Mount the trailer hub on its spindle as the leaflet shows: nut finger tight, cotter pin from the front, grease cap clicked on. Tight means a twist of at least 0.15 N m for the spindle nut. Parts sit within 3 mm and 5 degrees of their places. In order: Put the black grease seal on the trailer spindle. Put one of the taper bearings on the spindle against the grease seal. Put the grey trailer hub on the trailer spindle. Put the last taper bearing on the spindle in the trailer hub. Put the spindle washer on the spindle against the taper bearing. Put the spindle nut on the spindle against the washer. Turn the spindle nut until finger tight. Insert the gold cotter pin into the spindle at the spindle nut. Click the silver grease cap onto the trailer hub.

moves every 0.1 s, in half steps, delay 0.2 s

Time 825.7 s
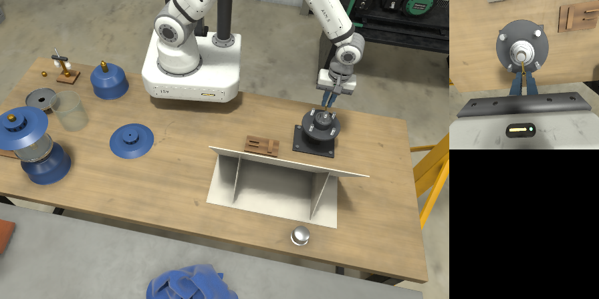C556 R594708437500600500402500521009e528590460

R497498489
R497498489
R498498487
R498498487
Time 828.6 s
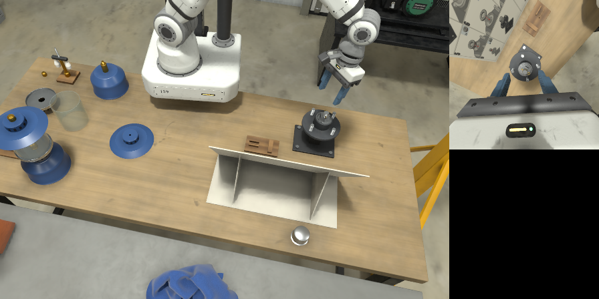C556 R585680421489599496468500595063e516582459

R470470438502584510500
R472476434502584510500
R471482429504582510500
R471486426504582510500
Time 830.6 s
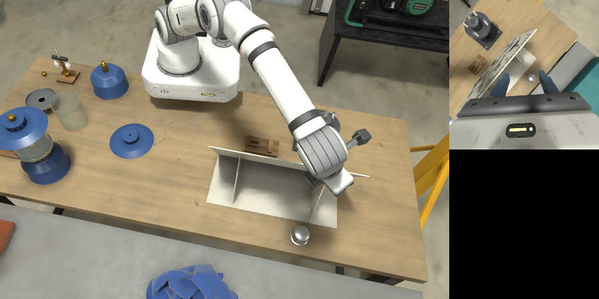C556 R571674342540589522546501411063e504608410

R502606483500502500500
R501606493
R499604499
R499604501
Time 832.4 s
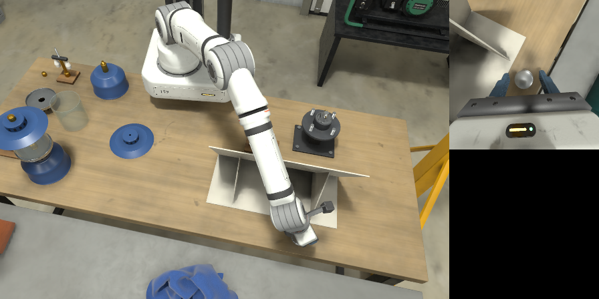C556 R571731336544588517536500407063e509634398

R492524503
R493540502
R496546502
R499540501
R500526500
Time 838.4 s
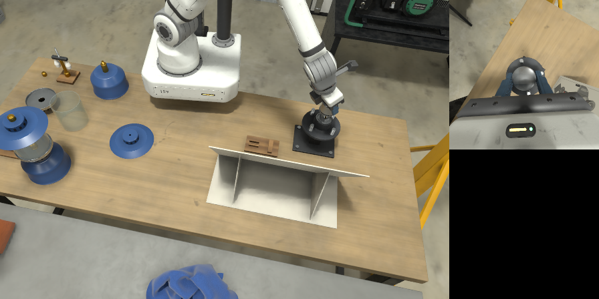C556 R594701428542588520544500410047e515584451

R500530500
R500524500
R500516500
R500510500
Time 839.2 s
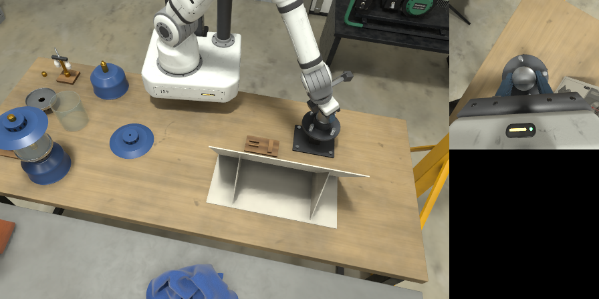C556 R594709428543588520544500410047e519587449

R500518500
hold
hold
R500514500
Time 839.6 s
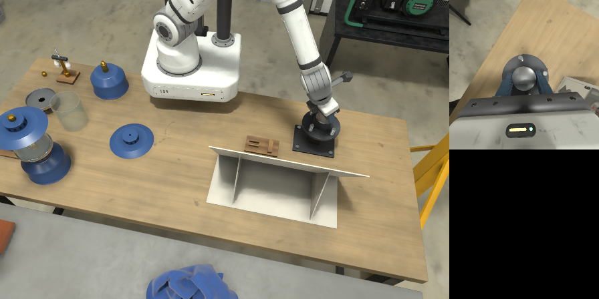C556 R594709428543588521544500410047e519588448

R500508500
R500502500
R500498500
hold
R500496500
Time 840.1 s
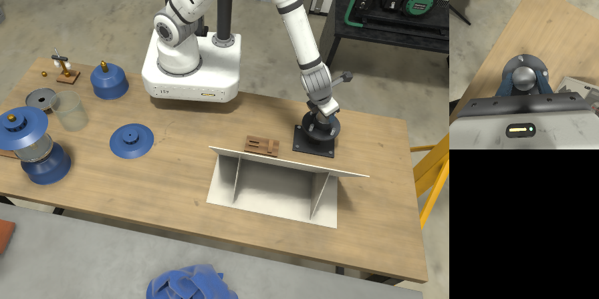C556 R594709428542588521544500410047e519588449

hold
hold
R500498500
R500500500500500500515
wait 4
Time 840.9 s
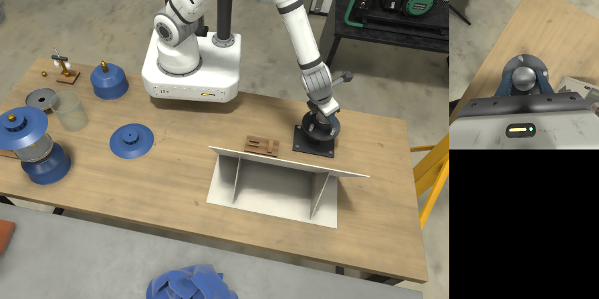C556 R594709428542588521544500410054e519588449

hold
R499498501
R496488499
R493472496
R481448491
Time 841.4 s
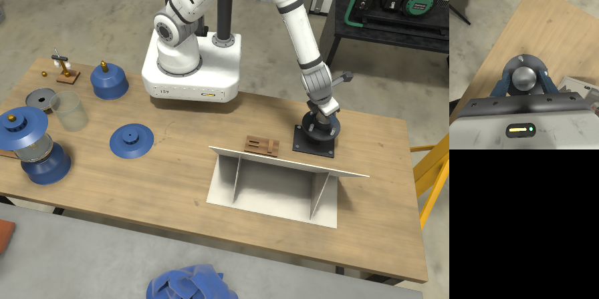C556 R594709428542588521544500410062e518587449

R469430487
R453424477
R440428470
R437436468
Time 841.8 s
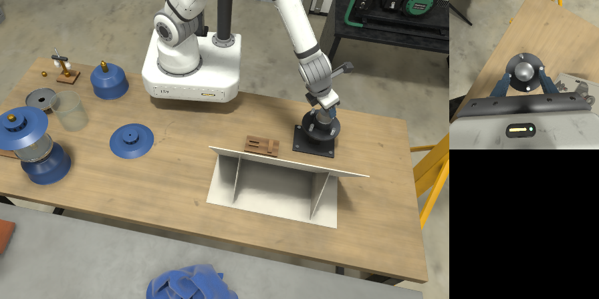C556 R588695425542588520544500410062e509580452

R440442470
R454458478
R471474487
R487488493
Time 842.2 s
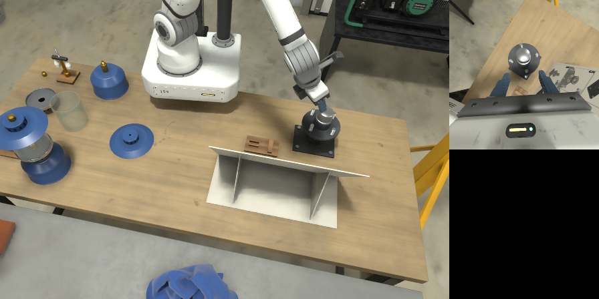C556 R575683419543588521544500410062e497575456

hold
hold
hold
hold
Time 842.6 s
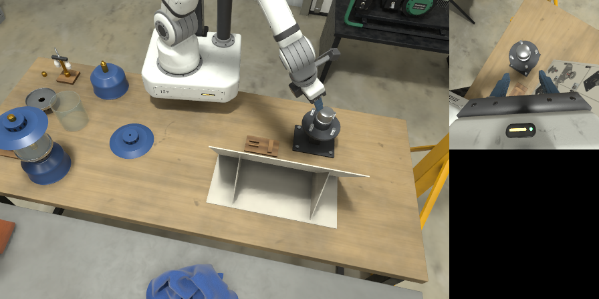C556 R574682418542588521544500410062e496574456

hold
hold
hold
hold
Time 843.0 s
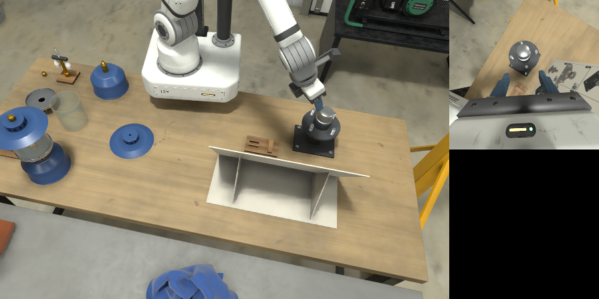C556 R574682418542588521544500410062e496574456

hold
hold
hold
hold
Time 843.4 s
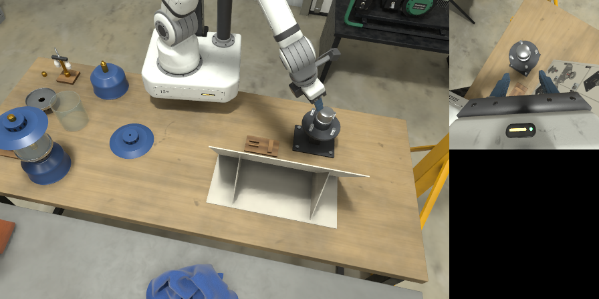C556 R574682418542588521544500410062e496574456

done
